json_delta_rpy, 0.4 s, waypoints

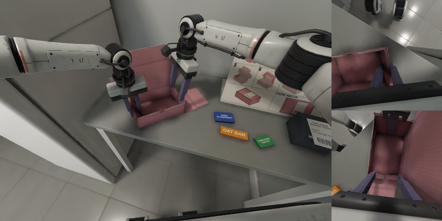R 591 -101 78, -2 12 -99, 96 29 1, 81. L 527 86 30, 1 -2 -100, -29 96 -3, 23. Base. Head -6 50. Camera 144 -8 492, 64 -6 -77, -10 -100 0

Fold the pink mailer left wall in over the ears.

{"right": {"position": {"x": -1.1, "y": -1.4, "z": -11.1}, "rotation": {"roll": -0.3, "pitch": 0.9, "yaw": 0.1}}, "left": {"position": {"x": -1.3, "y": 7.5, "z": -1.9}, "rotation": {"roll": 1.3, "pitch": 0.7, "yaw": 0.0}, "grip": 0.00}, "base": {"forward": -0.1, "left": 0.1, "turn_left": 0.0}, "head": {"pan": 0.1, "tilt": 0.0}}
